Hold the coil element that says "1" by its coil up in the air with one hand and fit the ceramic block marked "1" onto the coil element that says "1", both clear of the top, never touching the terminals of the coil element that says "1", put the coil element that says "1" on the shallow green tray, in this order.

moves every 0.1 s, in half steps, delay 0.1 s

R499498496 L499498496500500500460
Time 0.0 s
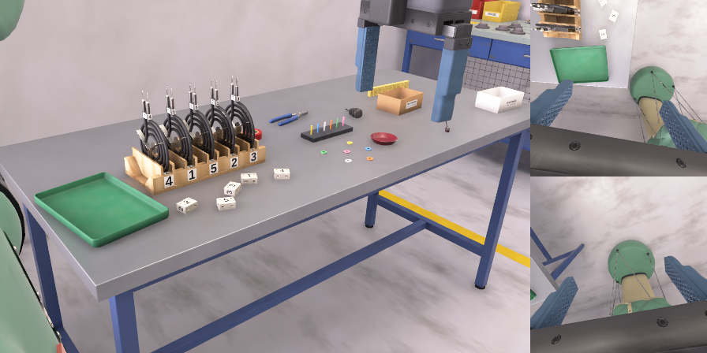C526 R538543388500600500550500413110e588506274 L460517490500600500550500413110e339493466

L503512504500502500460
L509534514500504500460
L516556527500504500460
L521570534502506500466
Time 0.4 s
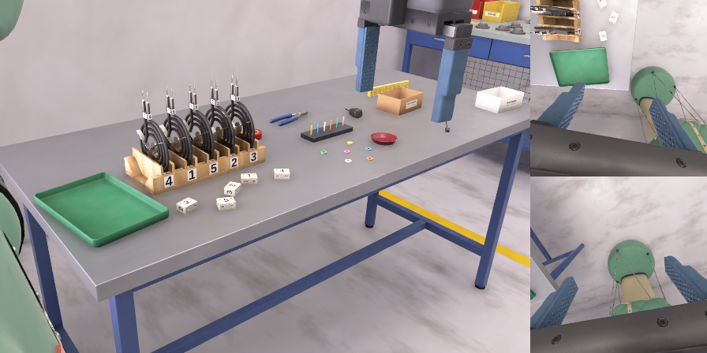C526 R538543388500600500550500413110e588506274 L461523493500600500548500412072e340495468

L522578538502506500500
L525584540502506500500
L525586542500506500500
L525586544500506500500
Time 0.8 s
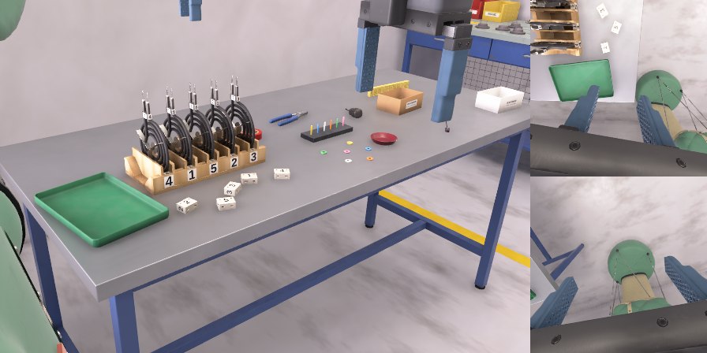C526 R538543389500600500550500413110e588506274 L467541502500600501544501410048e343502476

L526588546502506500500
L523586544502506500500
L526588546502508498500e536526533
L526586546502506498500e537524533
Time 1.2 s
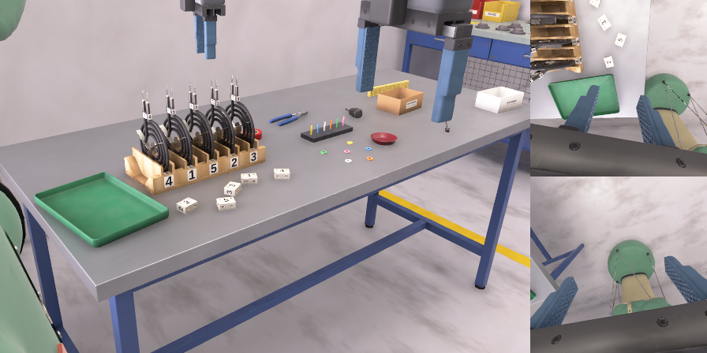C526 R538543388500600500550500413110e588506274 L472560513500600501540501408048e348510484

L523588544502506500500e544524534
L523588544502506500500e546524533
L526586546500506500500e547522531
L526586546500506500500e551520530
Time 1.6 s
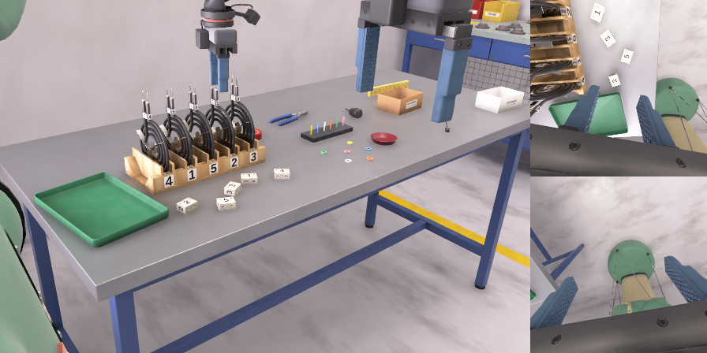C526 R538543388500600500550500413110e588506274 L478580523500600501536501407048e354515490

L526586546502506498500e553518530
L526588546502508498500
L524588548502508500500
L524586546502508500500
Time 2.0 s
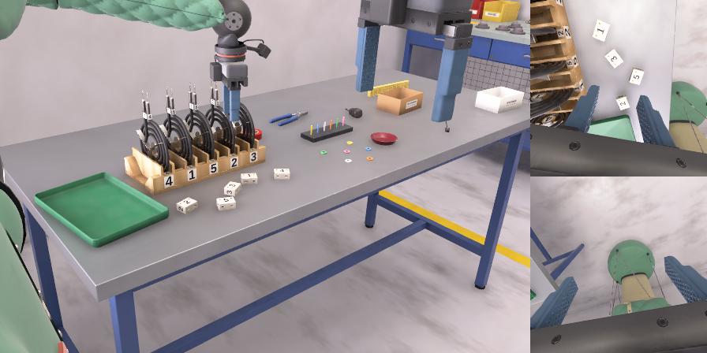C526 R538543388500600500550500413110e588506274 L484600534500600500531500405048e363519496

L526586546502508498500
L525584544500508498500
L525582542500508500500
L524576538502510500500
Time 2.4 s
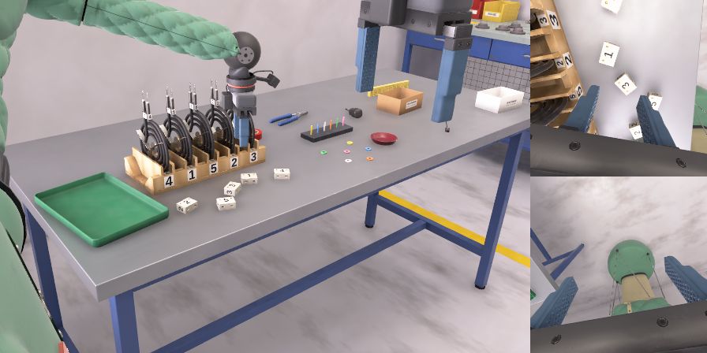C526 R538543388500600500550500413110e588506274 L489620545500600500525500403048e374523501

L521566530502510498500
L517556523500510498500
R497496496 L511534512
L505510503502504500500
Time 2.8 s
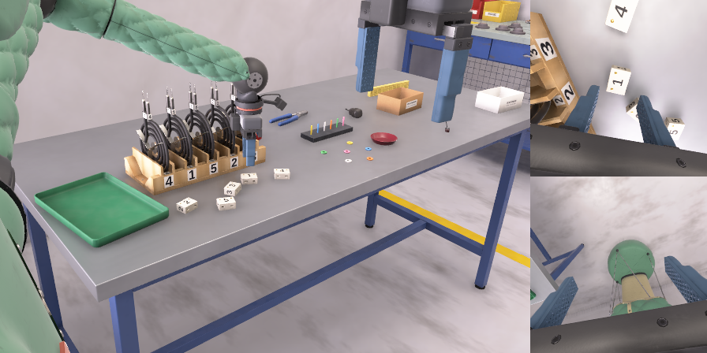C526 R538543388500600500550500413110e588506274 L493634551500600499518500402048e385527505

hold
L497494496
hold
hold
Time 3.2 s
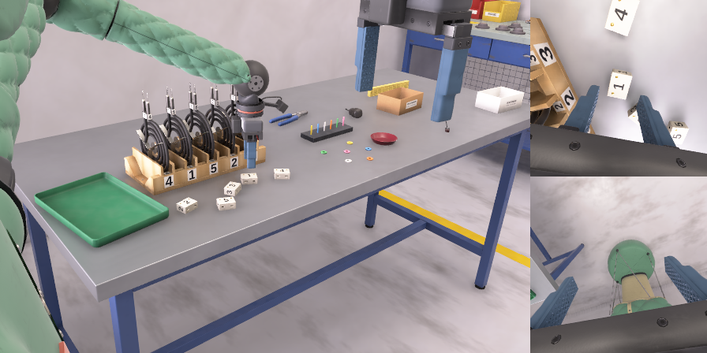C526 R538543388500600500550500413110e588505274 L493635552500600500517500401048e386527505

hold
L497492496
hold
hold
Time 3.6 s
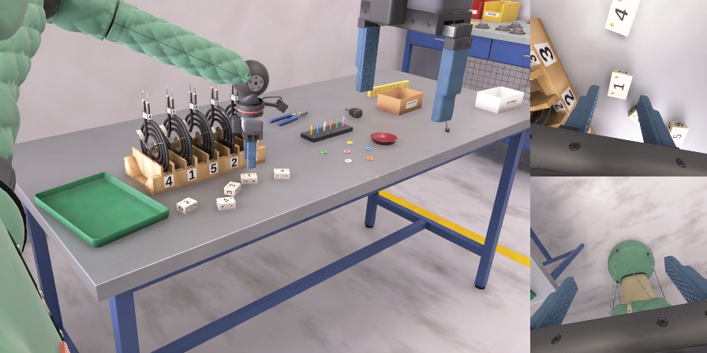C526 R538543389500600500550500413110e588505274 L493635552500600500517500401048e386527505

hold
hold
L499514496
R499498496 L499532496500498500500
L497544496
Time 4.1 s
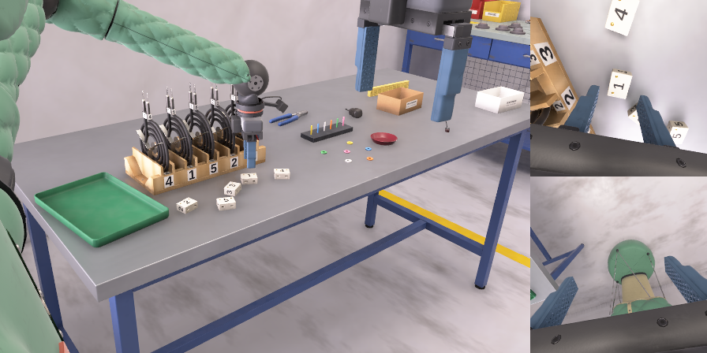C526 R538543388500600500550500413110e588505274 L493636552500600500517500401048e387528505

L497542496
L497534496
L499524496
L497510496
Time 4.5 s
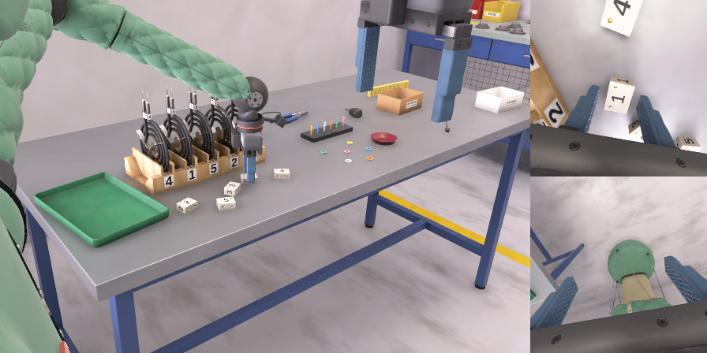C526 R538543389500600500550500413110e588506274 L493646551500600500518500402048e390530506

hold
L500494498
L500496498
L500496498500500500460
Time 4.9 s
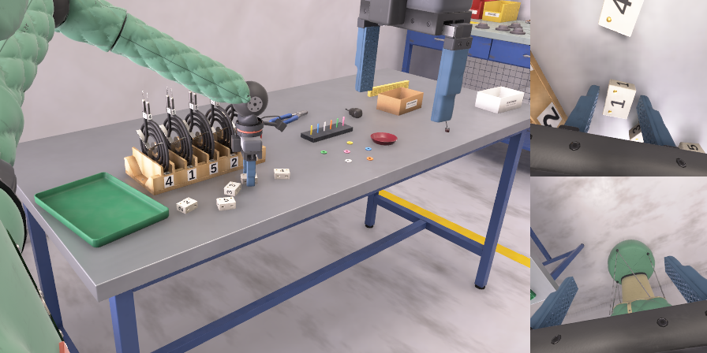C526 R538543388500600500550500413110e588505274 L493647551500600500518500402048e390531507

L497496496500500500460
L497496496500500500460
L498494498500500500460
L500494498500500500471
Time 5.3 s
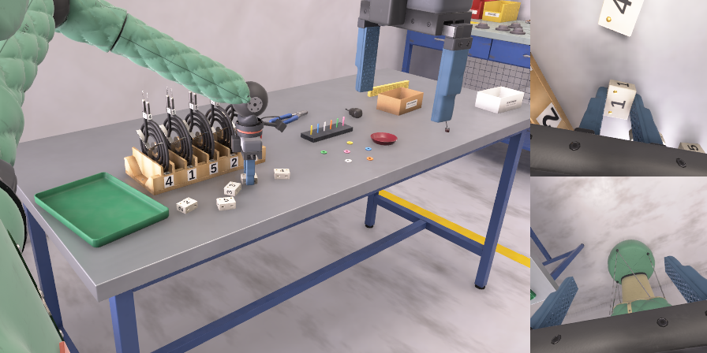C526 R538543389500600500550500413110e588506274 L493648551500600500518500402029e390531507

hold
hold
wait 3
R492504510507500505460 L497474496
R483514524516500509460 L497454496500502498500
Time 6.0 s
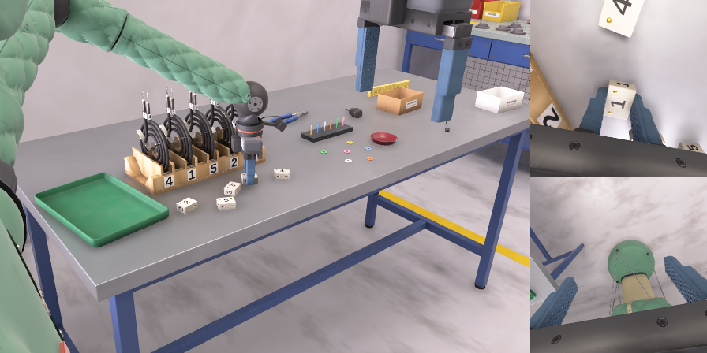C526 R538543389500600500550500413110e588506274 L493647551500600500518500402029e390531507

R476520533521500512460 L491448486495506495500
R471522539525500513460 L482458473490514492500
R467528550530500516478e522548516 L481460465487520486500
R467530556534498517500 L482460461484524483500
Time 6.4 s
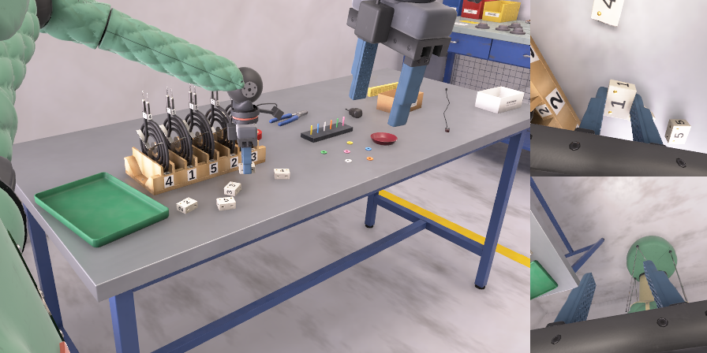C526 R533548397490598517549519415058e591512275 L491638548505600495510495401029e382532506

R469530557536498517500 L484458454482526481500
R469532557536498517500 L485454448482526481500
R471532557536498517500e522568520 L488450443483526479500
R471532557538498515500e520566518 L490448441485526477500
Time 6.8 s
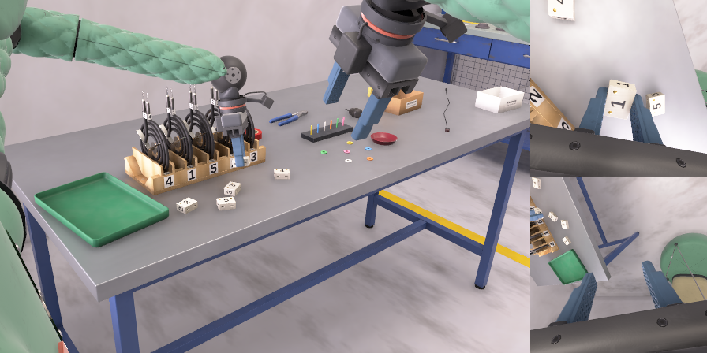C526 R526556410478589540546546424058e596524277 L488629538517597481490483402029e366543504

R473530557538498515500e521572520 L489446439485526477500
R471528557538498515500e519576525 L491446437485526477500
R473530559538496515500e518580527 L494444434486526474500
R475532558538496515500 L496444429486524474500
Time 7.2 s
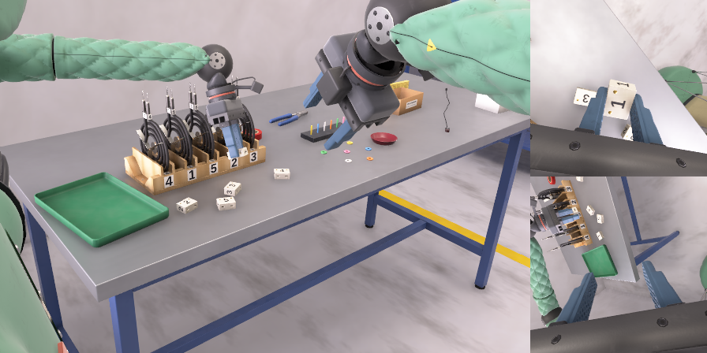C526 R520562423468572561541569440058e600537280 L487618526528590467467477408029e353559501

R475530558537496513500 L498444431488522474500
R475528558537494513500 L500444431488522472500
R475528558537494513500 L500444431490522471500
R478530560539494512500 L502442432490522469500
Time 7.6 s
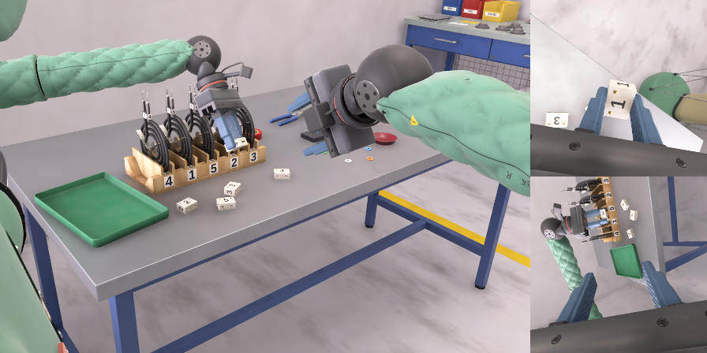C526 R515569436459550576535586462058e602554287 L487607512539580455448479417029e346576498

R477530558539494512500e498608547 L504444432490522469500e502510498
R477530558537492513500 L506444431492520469500e497528495
R477528558537492513500 L507448435491518467500e499538494
R477528558537492513500 L508450439491518465500e503536495
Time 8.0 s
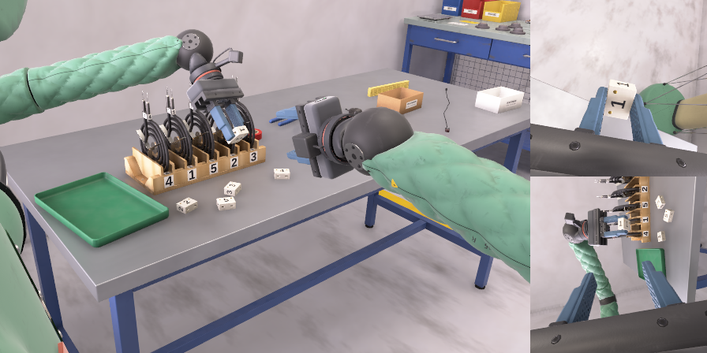C526 R510576449451524584528595489058e602575295 L489596498548567444433488427029e344586496

R476524554535490513500 L509456443493518467500
R476522554536488515500 L511456445495516464500
R480518551534490515500e492414569 L512462449495514464500
R483514546532492516500e488432570 L513468456495512466500
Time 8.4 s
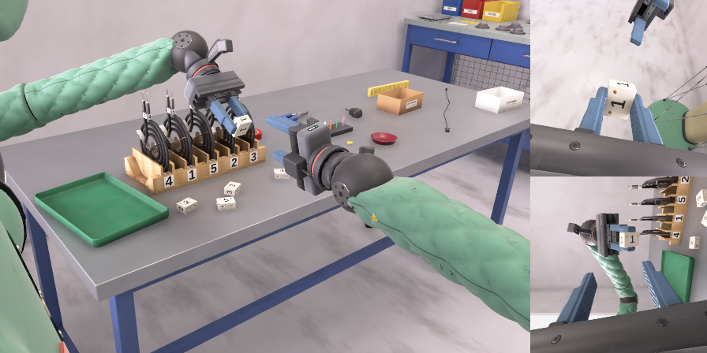C526 R506581462443496582517597516058e599586305 L491587486556551435423504437029e344596494

R481510537530490516500e482474569 L513472465495510468500
R484506530526490515500e478506564 L514478470496510472500
R484504524519492512500 L512486477497508476500
R488500519514494509500 L509488484496504482500
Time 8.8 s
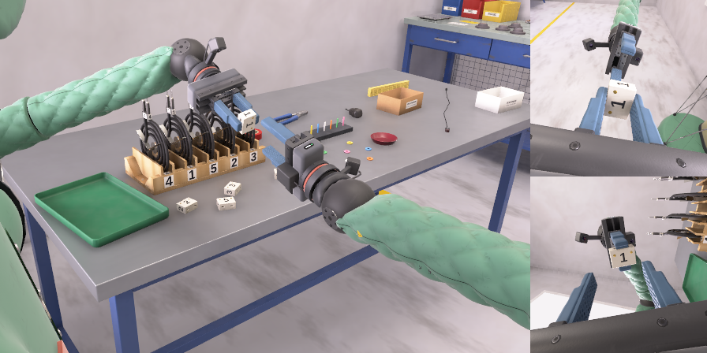C526 R502584470439474575504593536058e596580318 L495582480560537429420519443029e345604493

R492498510507496507500 L504492489498502488500
hold
hold
hold
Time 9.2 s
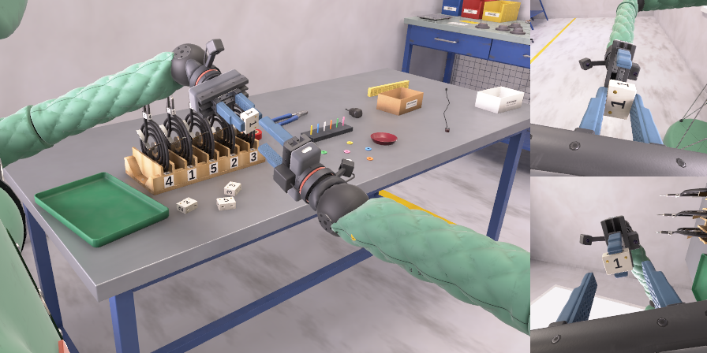C526 R501585473439468572499592540058e594583323 L496582479562531428421524443029e347609492

hold
hold
R497496496
R497494495
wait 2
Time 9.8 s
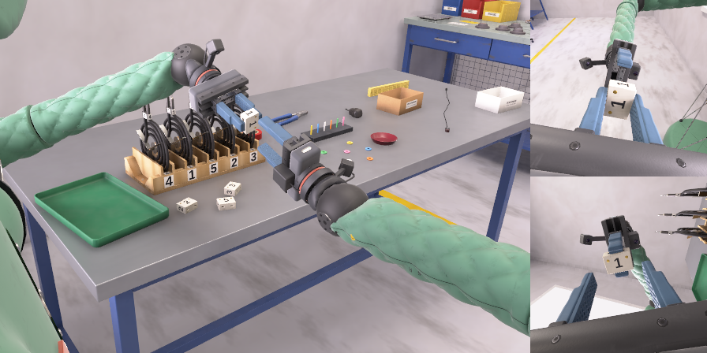C526 R501584473439468572499592540058e594583323 L496582479562531428421524443029e347608492

L497496496
hold
R493494504
R481488518
R473484528
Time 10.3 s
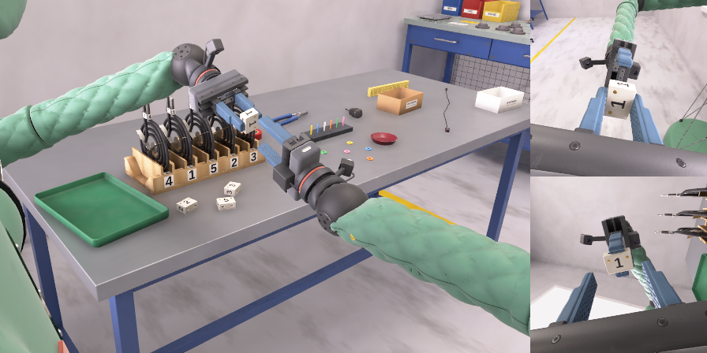C526 R500584473439468572500592540058e594583323 L496582479562531428421524443029e347609492

R470482533
R474482530
R476484523
R484488513500500500500
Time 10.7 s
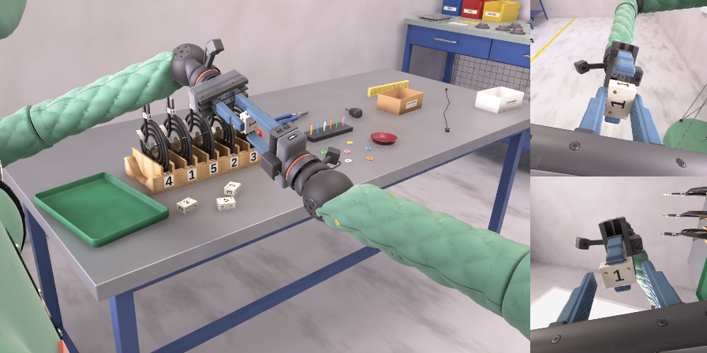C526 R495581480439468572499592540058e590584331 L496582479562531428421524443029e347609492

hold
L499496496
hold
hold
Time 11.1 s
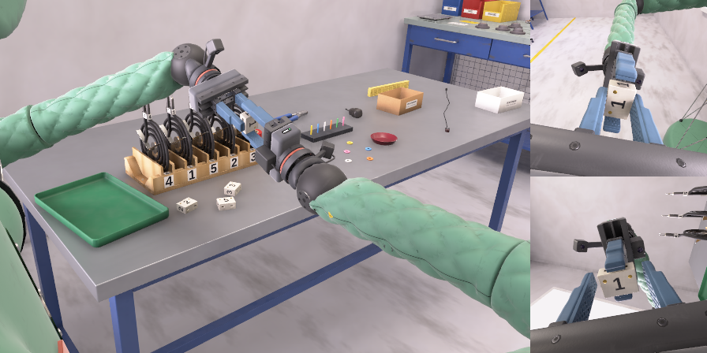C526 R493580482439468572499592540058e589584333 L496582479562531428421524443029e347608492

R497498496500500500460
R497498496500500500460
R497496496500500500460
R499496496500500500490
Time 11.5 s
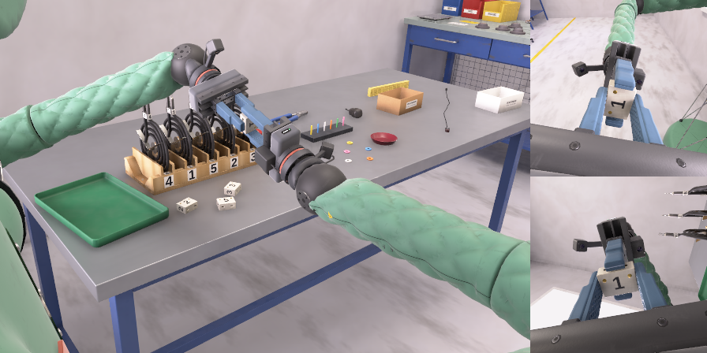C526 R493580482439468572499592540040e589584333 L496582479562531428421524443029e347608492

R499496496500500500490
R497496496500500500490
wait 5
L499496496500500500510
L499496496500500500509
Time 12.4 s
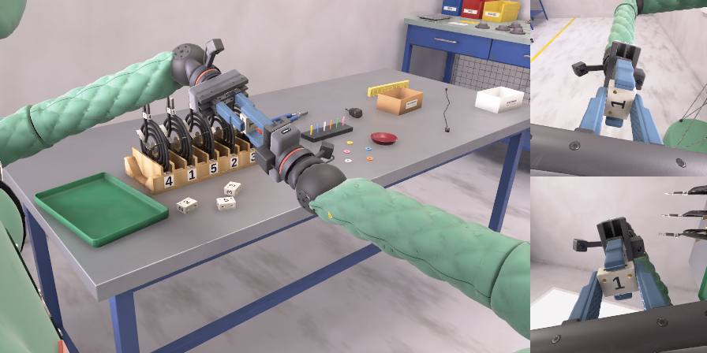C526 R493580482439468572499592540039e589584333 L496582479562531428421524443029e347608492

hold
hold
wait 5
L497498496
hold
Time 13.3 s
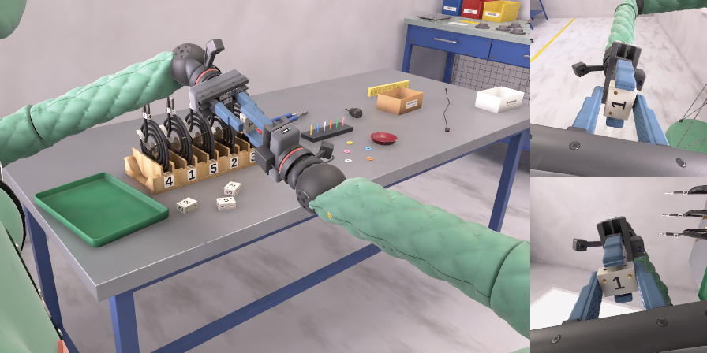C526 R492580482439468572499592540039e589584333 L496582479562531428421524443038e347608492

hold
L499496494
hold
hold
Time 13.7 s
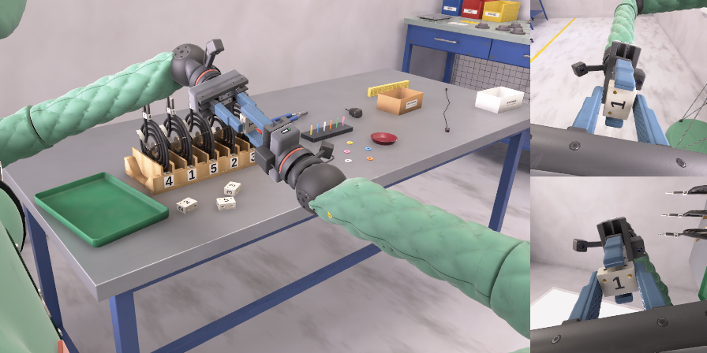C526 R492580482439468572499592540039e589584333 L496582478561531428421524443038e347609492

L484490513e496494501
L475484528502500502500
L480484531507500507500
L491488526513500514500
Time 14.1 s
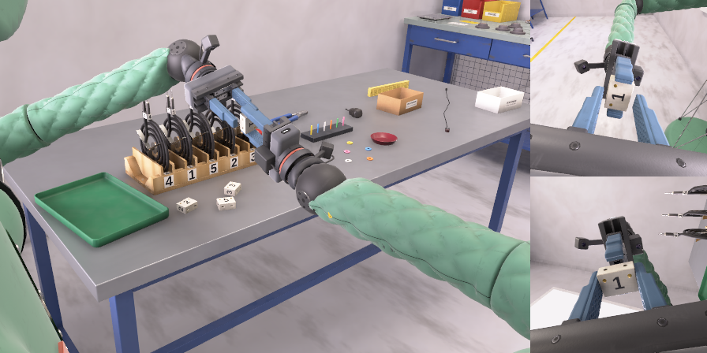C526 R492580482439468572499592539039e589584333 L493580483561533428421524444038e346609492

L499494525521498520500
L502498528525498523500
R499496496 L503502532526498525500
L499504535526498525500
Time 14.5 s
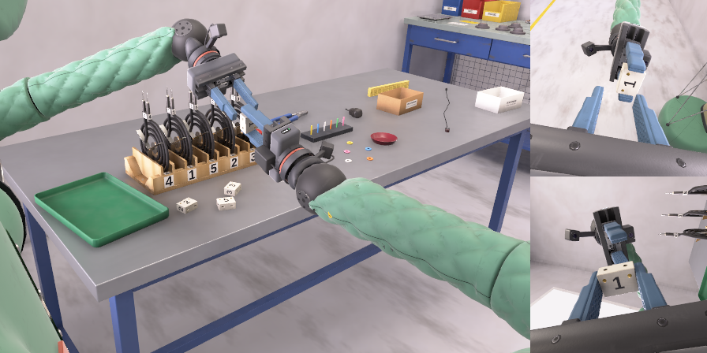C526 R493580482439468572499592540039e589584333 L493580489555552435418520446038e346595496

L498508537526498525500
L496510540528498525500
L494512540528498525500
L490514543528498525500
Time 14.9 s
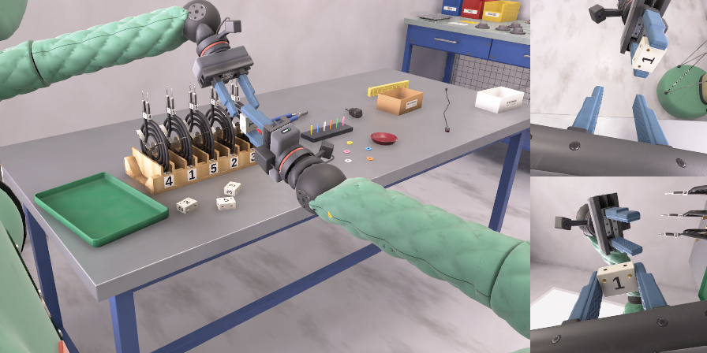C526 R493580482439468572499592540039e589584333 L492583498545573448416514448038e348574499

L489516543528498527500
L487516546530498526500e527398503
Re496486511 L487518546530498525500e531410502
L485522546527498523500
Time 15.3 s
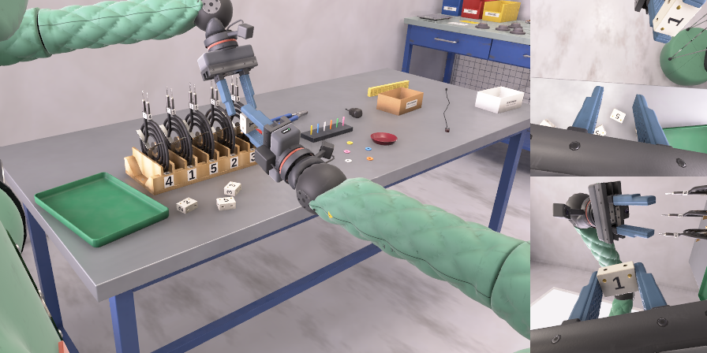C526 R493580482439468572499592540039e589584333 L490587509530589465414508449038e351554500

L481522549527498523500
L480522549530496525500
L479522547530496525500
L479522545529498523500
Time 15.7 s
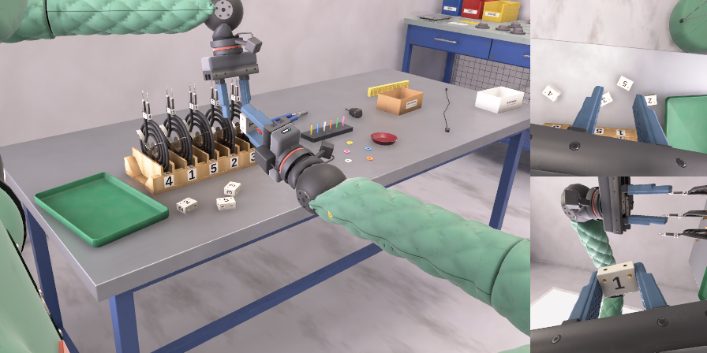C526 R493580482439468572499592539039e589583333 L487593520513598484414503448038e355541499

L477524546529498523500
L477522546531496522500
L474522544531496522500
L474522542531498522500
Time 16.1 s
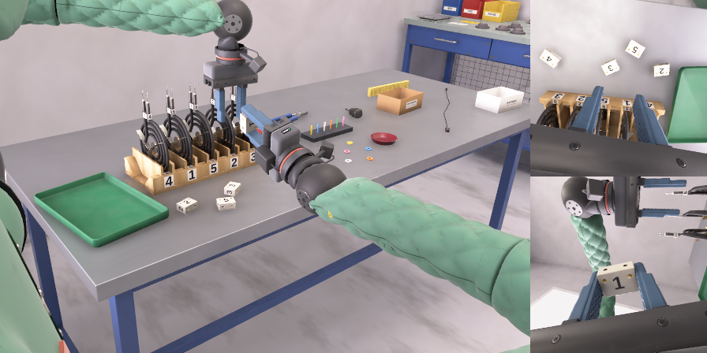C526 R493580482439468572499592540039e589583333 L482598530496600505415500447038e360530498

L471522539531498522500
L471520539531496522500
L472518534531496520500
L470516533531496520500
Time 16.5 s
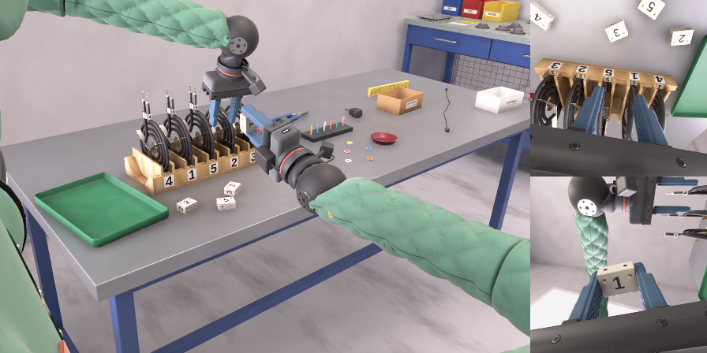C526 R493580482439468572499592540039e589583333 L476604540480594527417498445038e367520497

L469514529531496520500
L468514525531496520500
L469512519531498520500
L468508515531496520500
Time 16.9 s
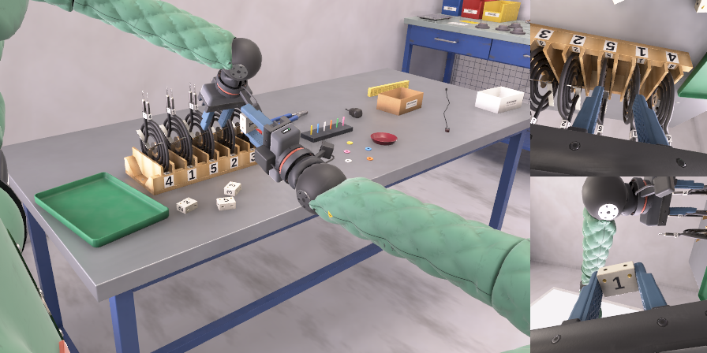C526 R493580482439468572499592540039e589583333 L470608546465582545419498442038e374512496

L467506509533496520500
L469502506532496518500
L469500500528496519500
L471498496526496517500
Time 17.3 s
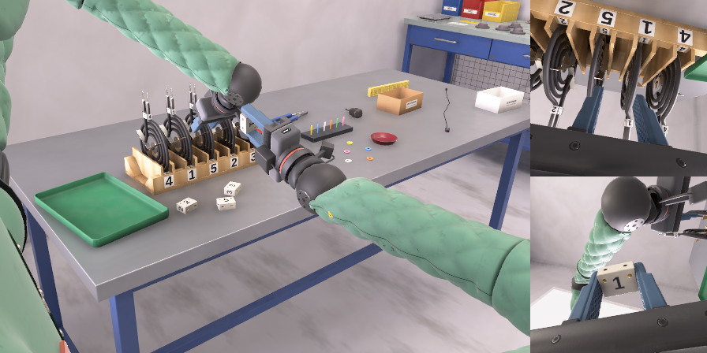C526 R493580482439468572499592540039e589583333 L463610549453564561421500439038e383505495

L473496489521498514500
L477494486516498509500
L483494489
hold
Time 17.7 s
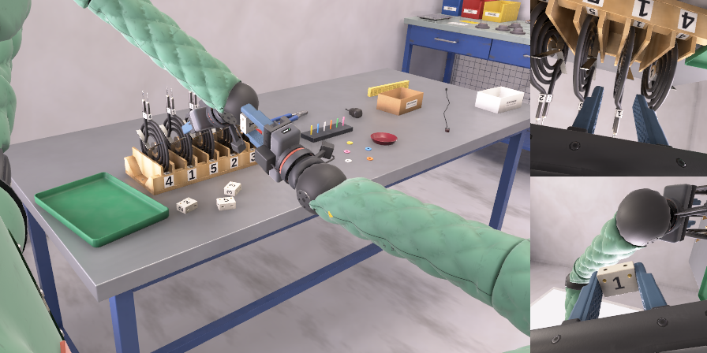C526 R493580482439468572499592540039e589583333 L458610547447550568422501438038e390501494

hold
hold
L488506511
L477518527502500500500
L467526537
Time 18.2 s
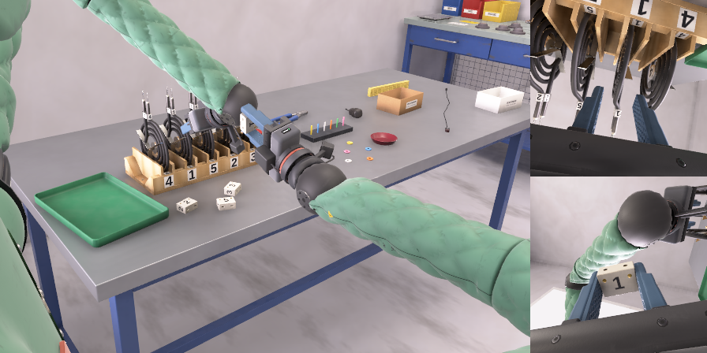C526 R493580482439468572499592540039e589583333 L457611548447550568422501438038e390502494

L466526542
L469522537
L472522532
L477516525
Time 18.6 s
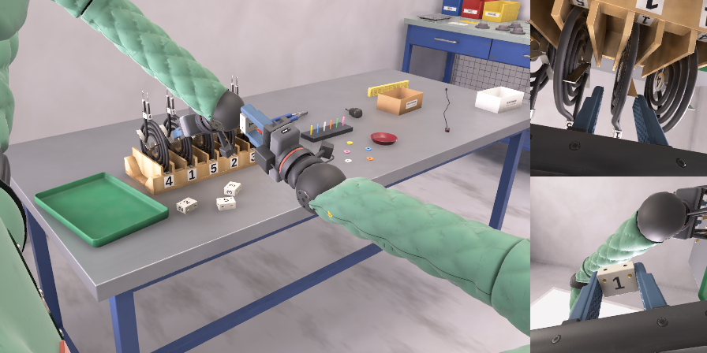C526 R492580482439468572499592539039e589583333 L451617557447550568422502438038e386506496

L481510518
L489502508
hold
L499496496
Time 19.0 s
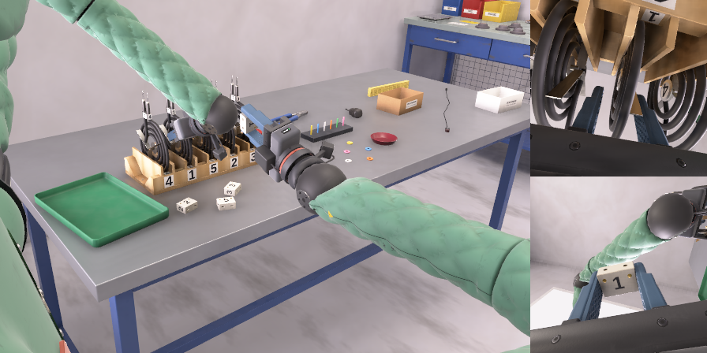C526 R493580482439468572499592539039e589583333 L447621561447550569422502438038e384508497

hold
L500496498500500500462
hold
hold
hold
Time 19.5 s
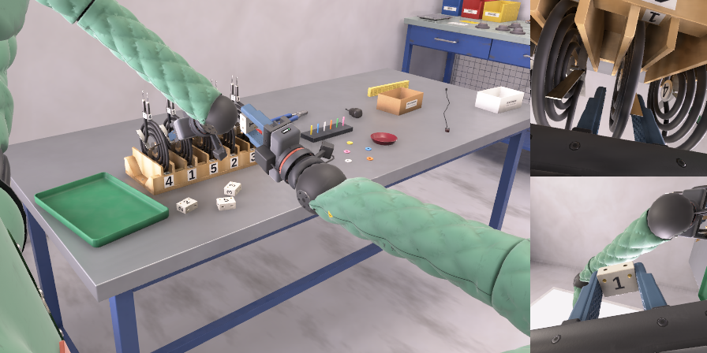C526 R493580482439468572499592540039e589583333 L447621561447550569422502438022e384508497

hold
hold
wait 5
L502494498
hold
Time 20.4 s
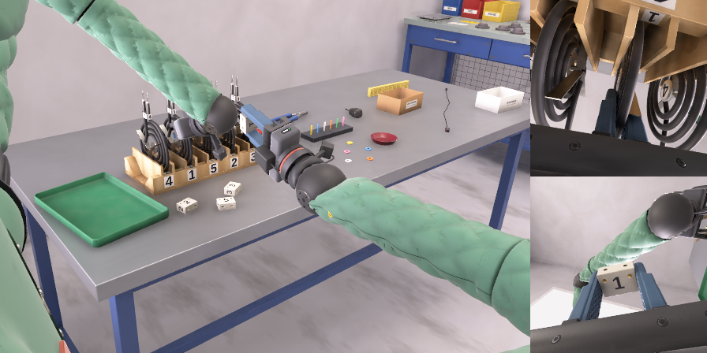C526 R493580482439468572499592540039e589583333 L447621561447550568422502438008e384508497

hold
hold
R495488497503502495500 L499474496
R491480496506506489500 L499450494
R487476495509508482500 L497430495
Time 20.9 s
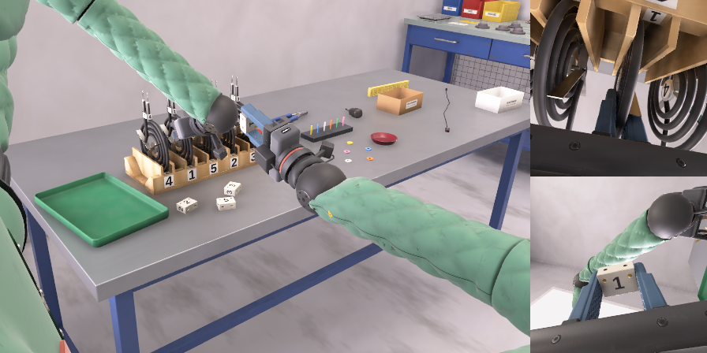C526 R492579482439469572501592540039e589583333 L447619561447550568422502438008e384508496

R487476495512510479500 L498420492
R485472497513512475500 L509412486
R481470498513514473500 L522418477500496498500
R481468496514514470500 L525444470496486491500e516490497
